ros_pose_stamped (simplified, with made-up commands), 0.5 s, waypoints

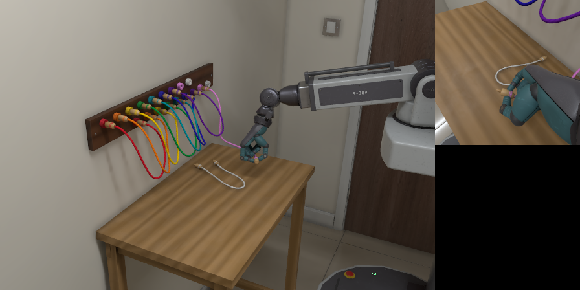R 530 184 74, -45 21 -87, 87 33 -37, 0, tips 17 36 104, 19 59 103, 7 32 70, -8 28 65, -17 31 56. Base. Camera 92 1529 784, 37 -83 -42, -91 -41 1
pose: {position: {x: 0.5305, y: 0.1838, z: 0.0738}, orientation: {x: -0.575, y: -0.777, z: 0.050, w: 0.250}}
gripper: {position: 0.0000}
thumb: {thumb_x: 0.0168, thumb_y: 0.0360, thumb_z: 0.1039}
index: {index_x: 0.0191, index_y: 0.0590, index_z: 0.1033}
middle: {middle_x: 0.0071, middle_y: 0.0318, middle_z: 0.0703}
ring: {ring_x: -0.0077, ring_y: 0.0284, ring_z: 0.0646}
little: {little_x: -0.0168, little_y: 0.0308, little_z: 0.0563}
base: {forward: 0.0000, left: 0.0000, turn_left: 0.000}

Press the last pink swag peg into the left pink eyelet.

pose: {position: {x: 0.5623, y: 0.1928, z: 0.1291}, orientation: {x: -0.809, y: -0.542, z: 0.033, w: 0.225}}
gripper: {position: 0.0003}
thumb: {thumb_x: 0.0218, thumb_y: 0.0641, thumb_z: 0.0819}
index: {index_x: 0.0250, index_y: 0.0341, index_z: 0.0794}
middle: {middle_x: 0.0071, middle_y: 0.0323, middle_z: 0.0700}
ring: {ring_x: -0.0078, ring_y: 0.0289, ring_z: 0.0634}
little: {little_x: -0.0164, little_y: 0.0309, little_z: 0.0570}
base: {forward: 0.0001, left: 0.0000, turn_left: 0.000}
